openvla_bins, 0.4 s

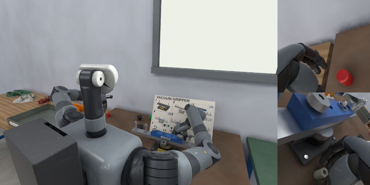R 272 321 1011, 2 92 40, -99 -2 12, 34, tips 17 21 124, 26 72 124, 6 72 125, -13 40 67. L -307 151 1356, 0 95 33, 14 32 -94, 52, tips 17 -12 123, 27 -81 125, 6 -81 125, -13 -41 67. Base. Camera 648, -1 -95 -31

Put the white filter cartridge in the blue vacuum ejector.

128 128 128 128 128 128 66 128 132 128 128 125 128 128 124 128 128 128 128 128 128 128 128 128 128 139 128 128 128 128 128 128 128 128 128 128 128 128 128 128 128
